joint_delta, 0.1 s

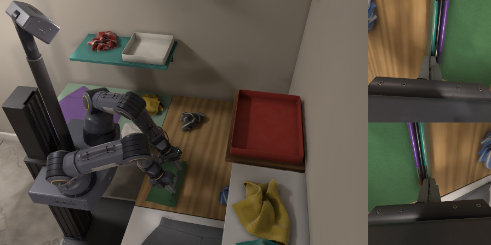R joints -13 68 11 114 -126 44 49, 448 -22 796, 49 1 -87, 87 -4 49, 2. L joints -44 75 -43 121 -24 -31 -40, 454 118 795, 48 -6 -87, -87 5 -49, 2. Torso joints 569. Base. Camera 681 -927 2154, -13 70 -70, 99 16 -2

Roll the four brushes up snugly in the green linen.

R496543502521413593589501 L467575486528599390481502 B500500500
